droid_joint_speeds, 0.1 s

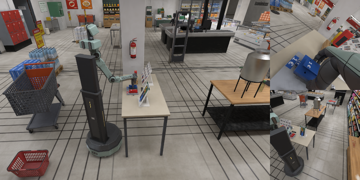R joints 46 19 73 35 -82 -73, 534 -298 914, -1 2 -100, 91 42 0, 72, tips 19 8 149, 31 99 150, 8 100 150, -13 52 67. Torso joints 823. Base. Camera -1429 -1126 2133, 79 32 -52, 37 -93 0

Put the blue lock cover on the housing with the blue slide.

[0.00, -0.08, 0.05, 0.06, 0.12, -0.08, 0.51, 0.000, 0.000, 0.000, 0.000, 0.000, 0.000, 0.000, 0.000, 0.000, 0.000, 0.000, 0.000, 0.000, 0.000, 0.000, 0.00]
